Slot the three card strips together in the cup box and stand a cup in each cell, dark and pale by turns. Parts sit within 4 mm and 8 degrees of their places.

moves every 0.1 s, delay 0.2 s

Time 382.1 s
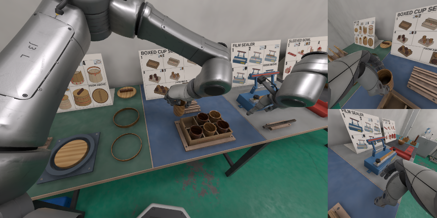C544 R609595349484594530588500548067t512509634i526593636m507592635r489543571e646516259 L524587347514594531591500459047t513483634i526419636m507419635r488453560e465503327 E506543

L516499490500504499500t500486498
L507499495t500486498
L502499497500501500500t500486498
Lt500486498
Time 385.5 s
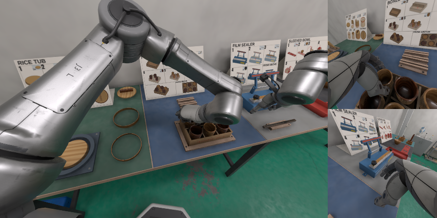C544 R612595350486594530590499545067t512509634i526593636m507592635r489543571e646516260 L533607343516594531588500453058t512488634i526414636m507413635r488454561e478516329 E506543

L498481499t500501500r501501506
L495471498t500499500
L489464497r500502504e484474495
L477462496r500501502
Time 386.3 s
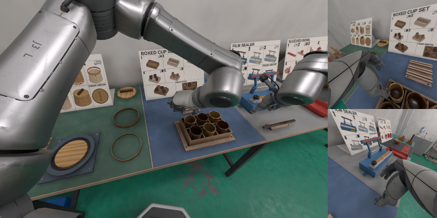C544 R612595350486594530590499545067t512509634i526593636m507592635r489543571e646516260 L520585341516594531588500453067t512491634i526408636m507407635r489457571e462500326 E506543

L488489497
L494495498
hold
hold
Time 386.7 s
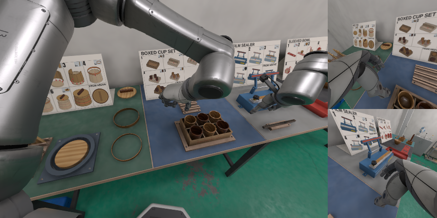C544 R612595350486594530590499545067t512509634i526593636m507592635r489543571e646516260 L515580340516594531588500453067t512491634i526408636m507407635r489457571e456496324 E506543

hold
hold
hold
hold
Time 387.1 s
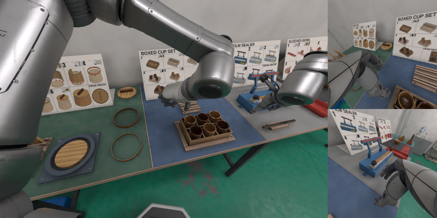C544 R612595350486594530590499544067t512509634i526593636m507592635r489543571e646516260 L515580340516594531588500453067t512491634i526408636m507407635r489457571e456496324 E506543

hold
hold
hold
hold
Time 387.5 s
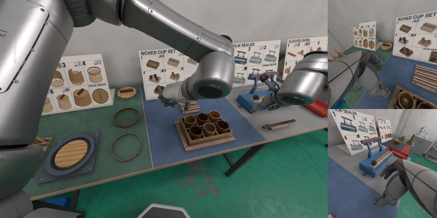C544 R612595350486594530590499545067t512509634i526593636m507592635r489543571e646516260 L515580340516594531588500453067t512491634i526408636m507407635r489457571e456496324 E506543

done
